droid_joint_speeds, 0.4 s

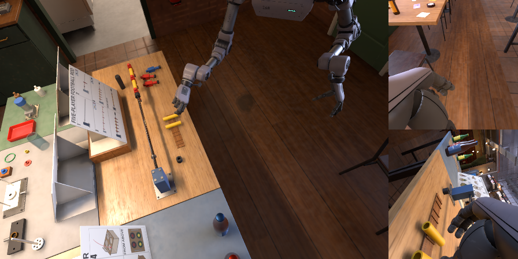R joints 8 10 95 4 -43 -38, 594 -370 931, 45 -45 -77, 84 50 19, 39, tips 15 20 124, 23 74 126, 5 74 125, -11 40 66, -27 38 59. L joints -36 23 135 0 -74 98, 301 345 915, 29 -42 -86, -35 -88 31, 96, tips 15 12 123, 26 -105 124, 5 -106 125, -16 -106 122, -40 -102 103. Torso joints 536. Base. Camera 1223 150 1873, -47 -33 -82, -42 90 -11

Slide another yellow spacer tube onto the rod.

[0.28, -0.14, -0.25, 0.21, -0.32, -0.75, 0.59, 0.000, 0.000, 0.000, 0.000, 0.000, 0.000, 0.000, 0.000, 0.000, 0.000, 0.000, 0.000, 0.000, 0.000, 0.000, 0.00, 0.00, 0.00, 0.00, 0.00, 0.00, 0.00, 0.000, 0.000, 0.000, 0.000, 0.000, 0.000, 0.000, 0.000, 0.000, 0.000, 0.000, 0.000, 0.000, 0.000, 0.000, 0.000, 0.000, 0.000, 0.000]
